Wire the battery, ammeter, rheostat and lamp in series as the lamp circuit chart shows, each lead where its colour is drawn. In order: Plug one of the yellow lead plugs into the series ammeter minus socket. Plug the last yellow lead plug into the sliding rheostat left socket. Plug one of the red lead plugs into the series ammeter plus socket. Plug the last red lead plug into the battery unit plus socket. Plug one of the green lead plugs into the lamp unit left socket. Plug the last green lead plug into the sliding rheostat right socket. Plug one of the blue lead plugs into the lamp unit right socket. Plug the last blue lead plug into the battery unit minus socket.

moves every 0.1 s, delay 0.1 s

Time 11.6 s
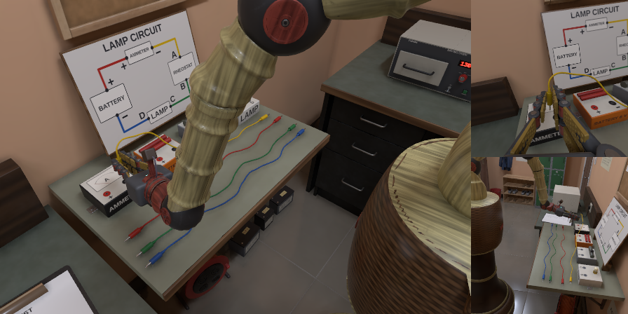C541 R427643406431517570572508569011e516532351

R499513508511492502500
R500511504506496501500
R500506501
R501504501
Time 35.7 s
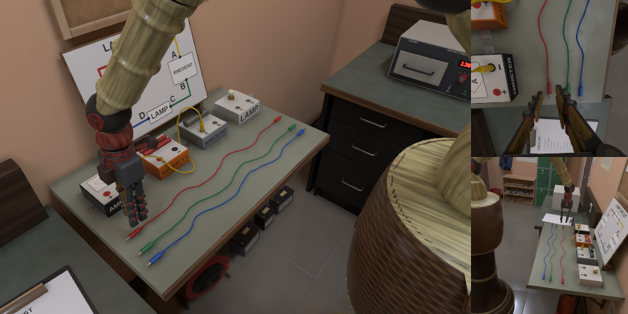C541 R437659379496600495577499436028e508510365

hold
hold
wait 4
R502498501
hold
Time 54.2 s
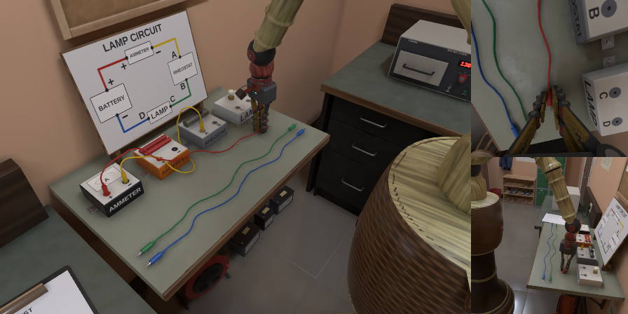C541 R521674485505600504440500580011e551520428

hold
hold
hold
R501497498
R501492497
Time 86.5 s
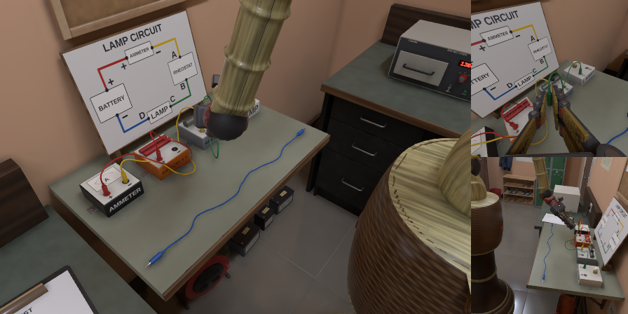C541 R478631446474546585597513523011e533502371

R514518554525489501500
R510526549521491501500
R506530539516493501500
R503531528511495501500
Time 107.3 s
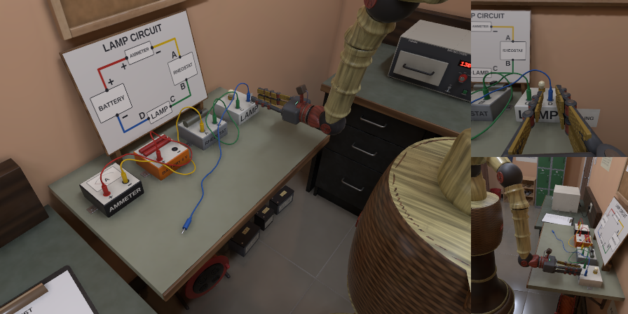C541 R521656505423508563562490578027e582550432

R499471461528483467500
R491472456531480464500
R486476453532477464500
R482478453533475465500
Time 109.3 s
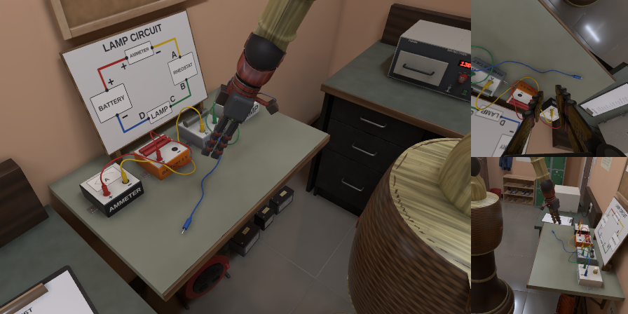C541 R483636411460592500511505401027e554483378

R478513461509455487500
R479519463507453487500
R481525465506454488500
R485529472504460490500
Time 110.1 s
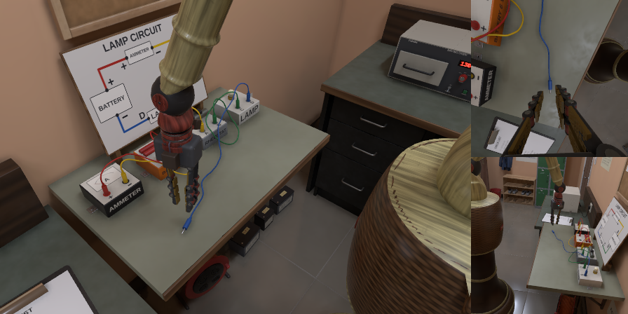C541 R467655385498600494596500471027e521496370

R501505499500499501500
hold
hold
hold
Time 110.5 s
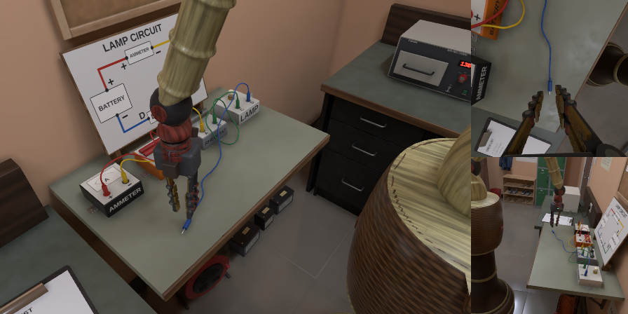C541 R467659384498600494597500474027e519499371

hold
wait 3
R503499501
R503499502
hold
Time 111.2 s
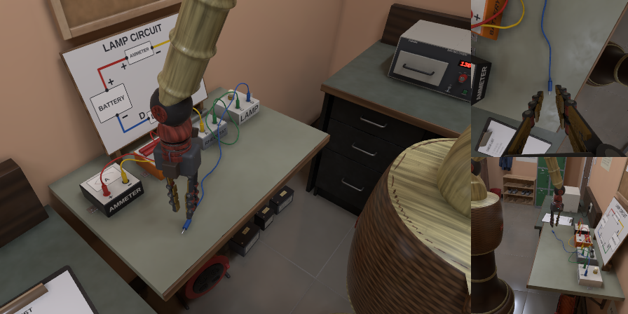C541 R467659384498600494597500474027e519499371

hold
hold
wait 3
R503502502499502500493
R504507504499504500500
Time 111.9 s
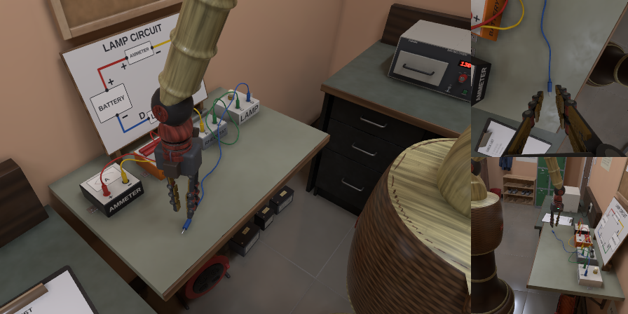C541 R467659384498600494597500474027e519499371

R504514505500504500500
R502518503
R502521501500501501500
R501520500
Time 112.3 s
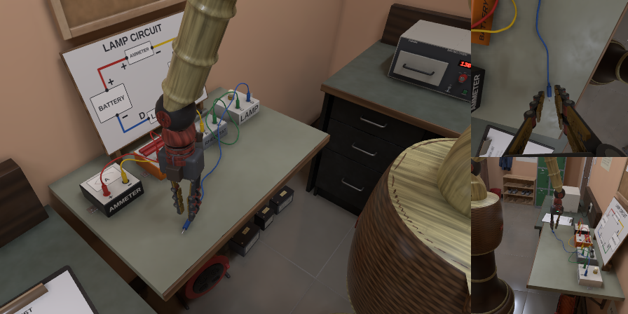C541 R468665386498600493595499469021e517504373

R502516500
R501511500
R502507499500500500500
R502503499
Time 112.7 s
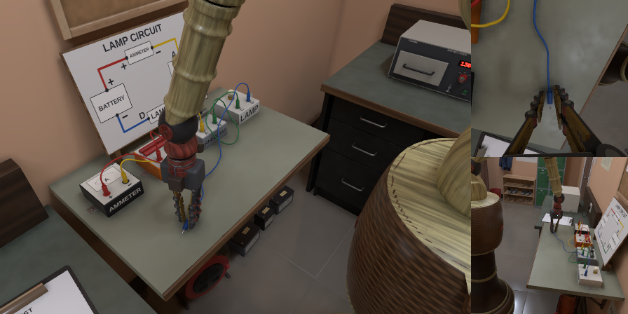C541 R468673386498600493595500469020e514510374

hold
R501501500
hold
R502501500500500500479
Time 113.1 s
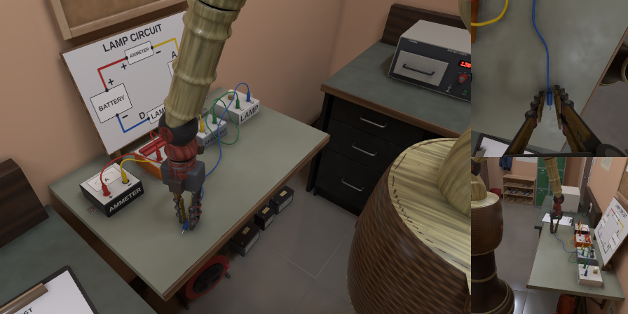C541 R468673386498600493595500469021e514511374

hold
hold
hold
hold
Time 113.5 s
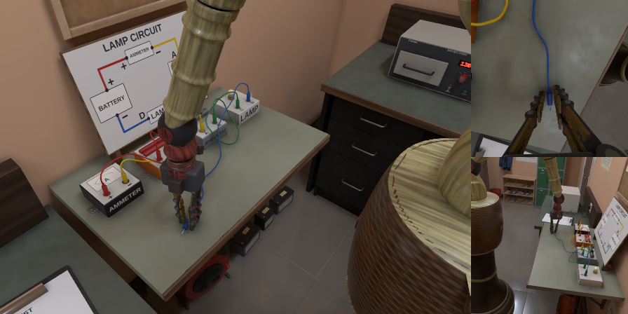C541 R468673386499600493595499469020e514511374

hold
hold
hold
hold
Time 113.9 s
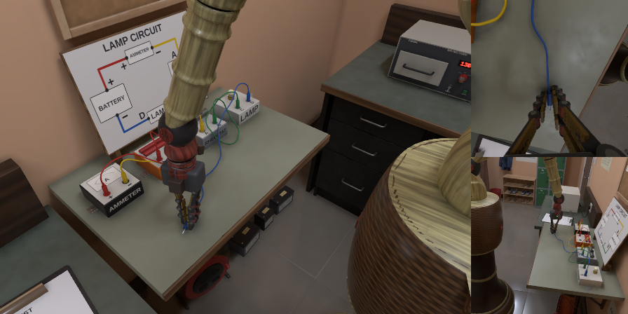C541 R468674386499600493595499469011e514511374

hold
R500497500
R500493500
R501483501502499501500
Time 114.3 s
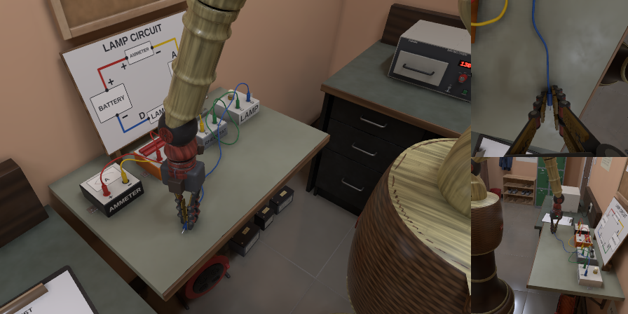C541 R468673386498600493595500469011e514511374

R502474504506497502500
R502466508511494502500
R501464511516492502500
R499467514518491503500
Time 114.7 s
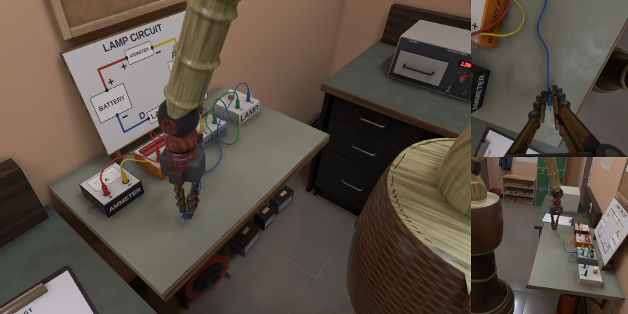C541 R468663388496600504597505475011e517502371

R498473515519491503500
R497477517519491503500
R497478520521491504500
R497478525523490505500
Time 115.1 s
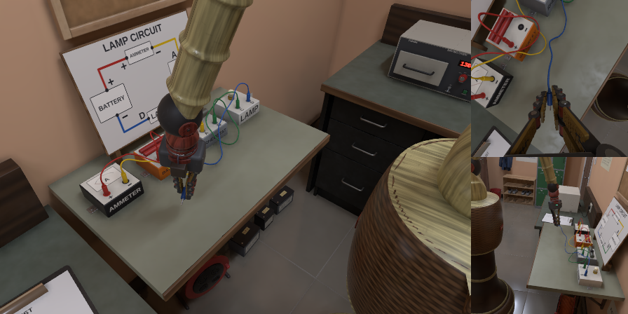C541 R467653394490596525598513488011e524495363

R497478529526488505500
R495478535529487506500
R493480540531486507500
R491484544532485507500
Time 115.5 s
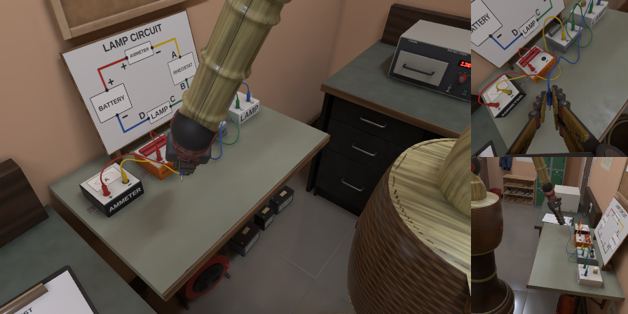C541 R465644407475578558597520514011e534499356

R491488545533484507500
R491492544533484507500
R491496542532484507500
R490504540531484507500
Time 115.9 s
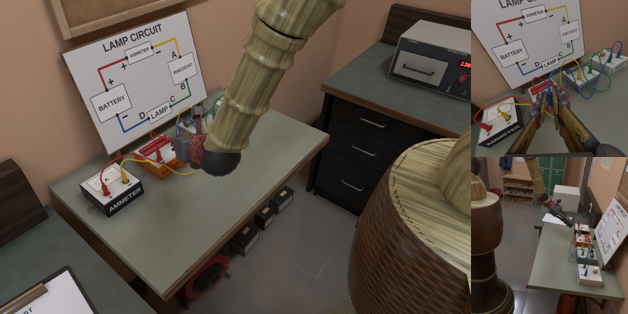C541 R461640426455544578589515543011e538514358

R490511537528485507500
R491517530522489506500
R493519522516492504500
R496518513509495502500
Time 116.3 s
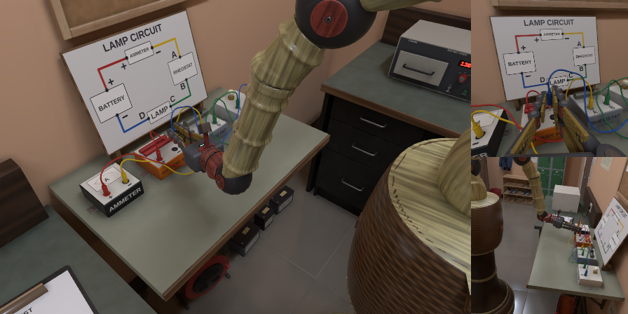C541 R456646440439511578579503561011e535538369

R499514507504498501500
R501507503
R502504501
hold
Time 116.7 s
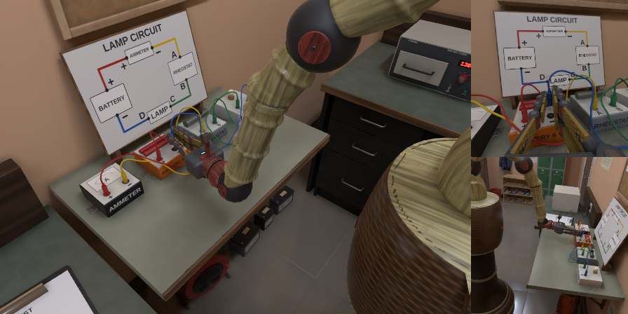C541 R455652443436506577577500564011e534550373

R501500501
hold
hold
R502498500
hold
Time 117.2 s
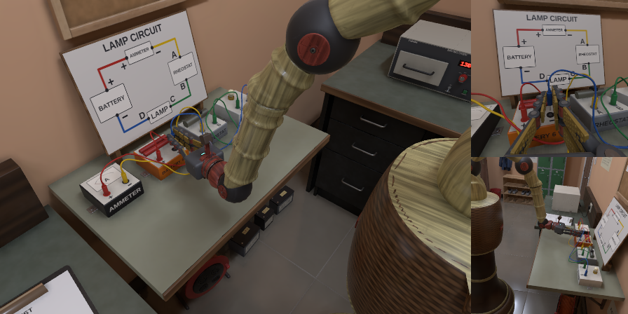C541 R455653443437506577577500564011e534551373

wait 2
R501500500
R501502500501500500500
R502503500
R502504500
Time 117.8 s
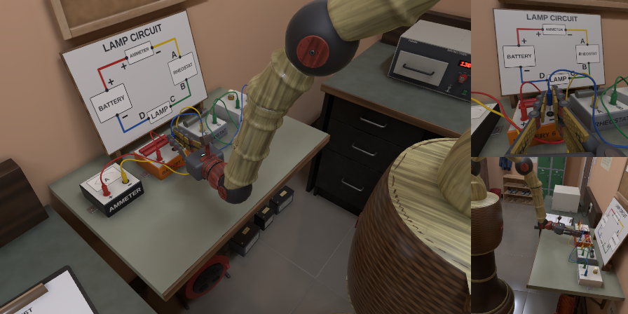C541 R455654443437506577577499564011e534551373

R501503500501499501500
R501503500
R502503500500500500500
R502503500
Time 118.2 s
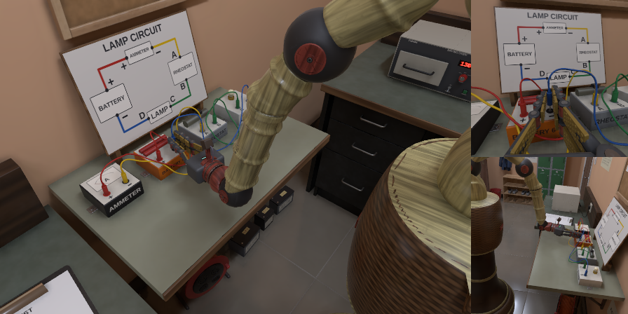C541 R455656443436505577577499564011e533554374

R501502500
R502502500
hold
hold
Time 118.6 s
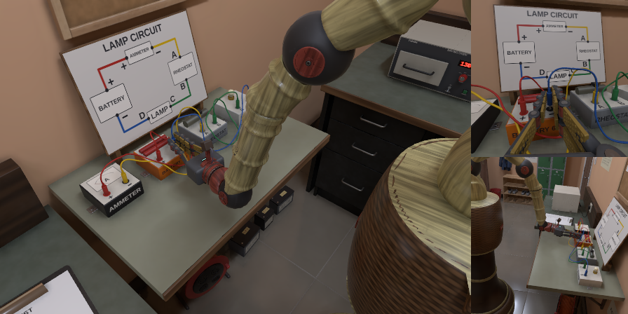C541 R455657443436505577577499564011e533556374

R502502500
R502504500
R503506499499500499500
R503507499
R504507499498500498500
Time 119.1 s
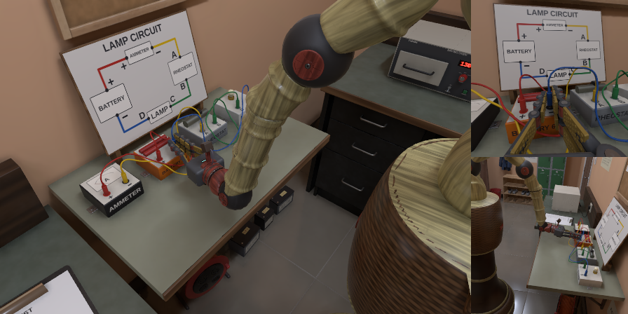C541 R455658443436505577577499564011e533557374

R504510499
R504511498
R504511498
hold
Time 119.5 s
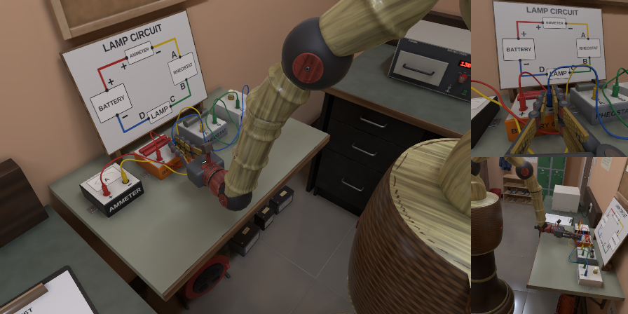C541 R455660443436505577577499564011e532559374

hold
R504505499
R503502499499500499500
R502500500
R502498500500500500500
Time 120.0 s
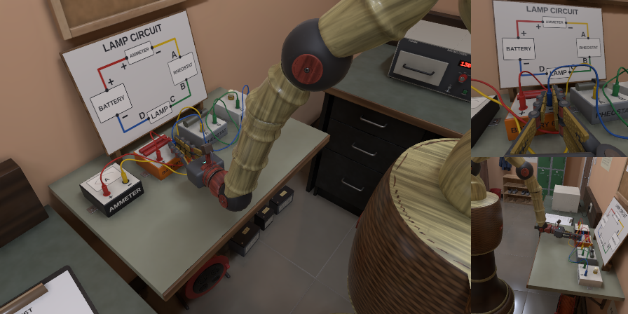C541 R455660443436505577577499564011e532559374

R502497500
hold
hold
hold
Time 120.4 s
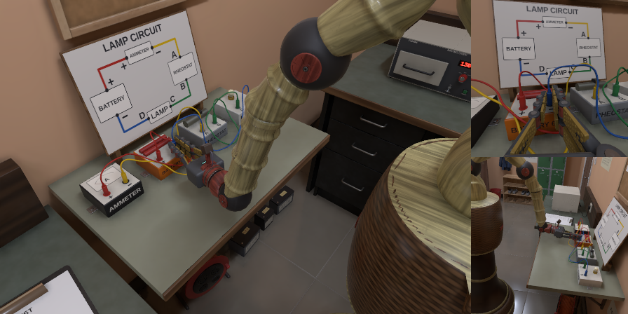C541 R455660443436505577577499564011e532558374

R501497500500500500513
hold
R501498500
hold
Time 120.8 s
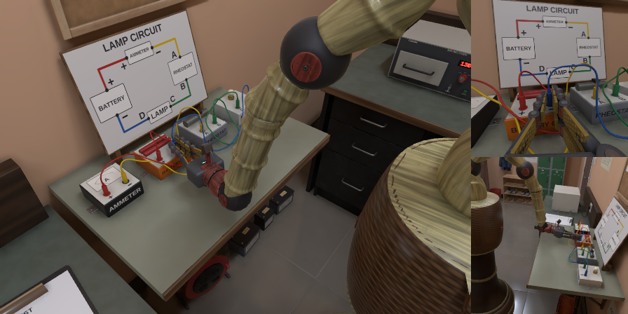C541 R454660443436506577577499564011e532558374

hold
R502499500
hold
hold
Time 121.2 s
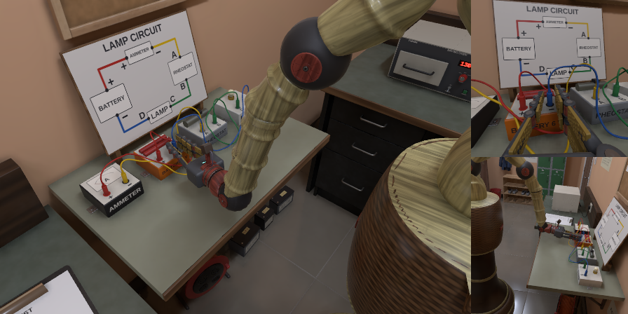C541 R455660443436506577577499564024e532558374

R502498500500500500504
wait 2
R503498497
R506497494
R511496488
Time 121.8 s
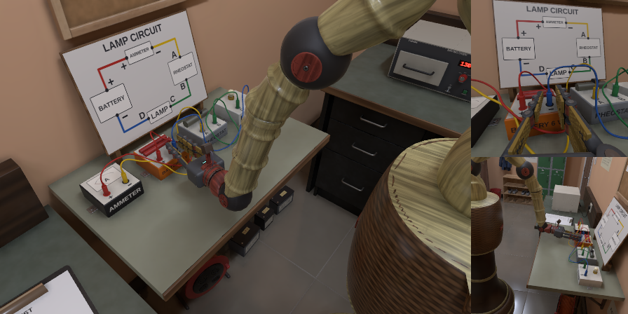C541 R455660443436506577577499564028e532558374

R515495484
R518492479
R521489477500500501532
R521482476
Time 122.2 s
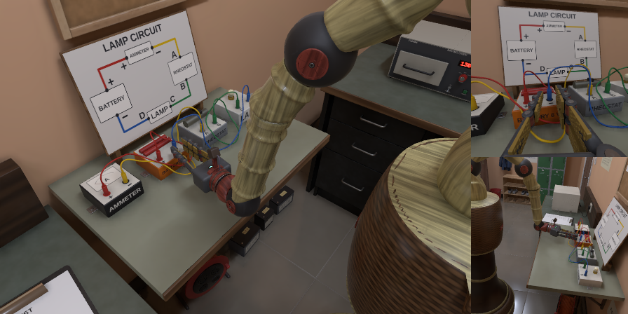C541 R460658436436506577577499564028e533554371

R521476477
R520469478
R519467478
R517468480
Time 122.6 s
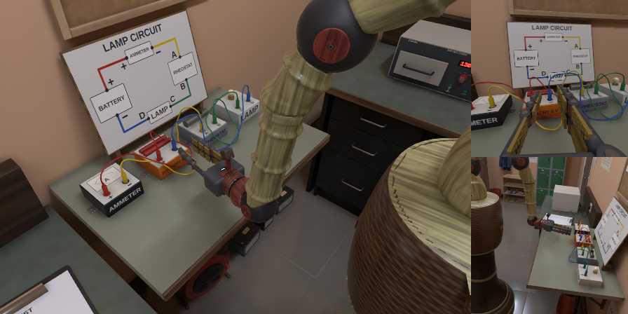C541 R469650426436506577577499564039e537544365

R515472483
R511479489
R507486493
R504492497
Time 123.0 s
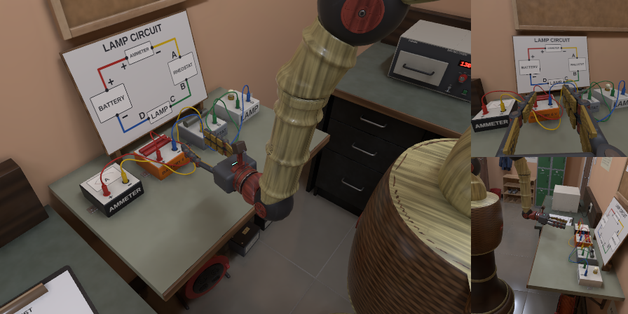C541 R475639419436506577577499564060e541533359

Re471497507
hold
R501499501501500500500
hold
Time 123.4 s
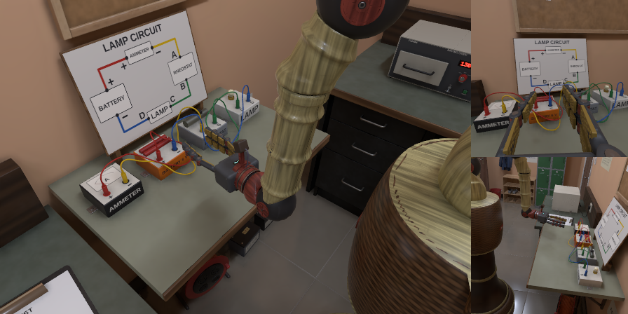C541 R475637418436506577577499564060e539531359

R502498500
hold
hold
hold
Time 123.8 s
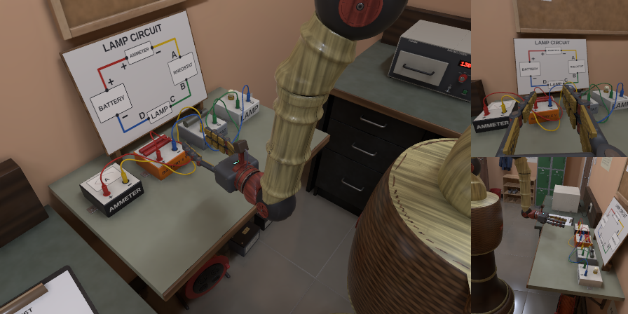C541 R475637418436505577577499564060e539531359

hold
hold
hold
hold
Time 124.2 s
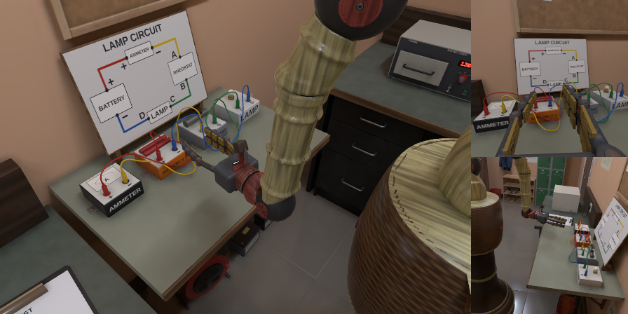C541 R475637418436505577577499564060e539531359

hold
hold
hold
hold
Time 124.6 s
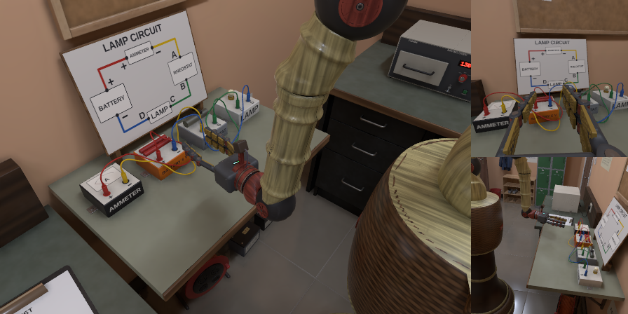C541 R475637418436505577577499564060e539531359

done
